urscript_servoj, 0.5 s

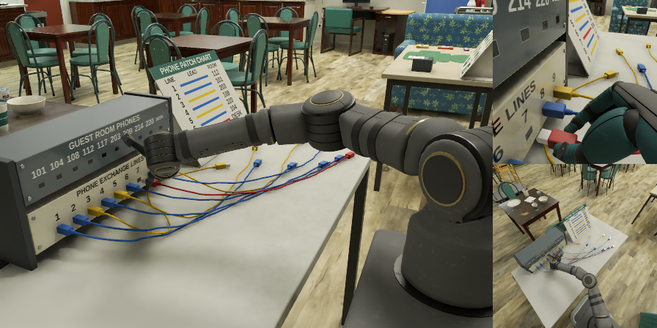R joints 42 89 73 65 43 -71 -28, 686 -196 879, 66 -9 -75, -14 -99 -1, 5, tips 13 26 104, 13 50 105, 6 38 52. Torso joints 571. Base. Camera 114 560 1312, 38 -84 -39, -91 -41 0
servoj([0.7384, 1.5520, 1.2692, 1.1325, 0.7480, -1.2459, -0.4968])
rq_move(239)
set_thumb([0.013, 0.026, 0.104])
set_index([0.013, 0.050, 0.105])
set_middle([0.006, 0.038, 0.052])
set_torso([0.571])
set_base([0.000, 0.000, 0.0000])

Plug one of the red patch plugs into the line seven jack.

servoj([0.6391, 1.5771, 1.2784, 0.9467, 0.7926, -1.2007, -0.5956])
rq_move(255)
set_thumb([0.014, 0.035, 0.102])
set_index([0.015, 0.041, 0.102])
set_middle([0.006, 0.037, 0.053])
set_base([0.000, 0.000, -0.0001])
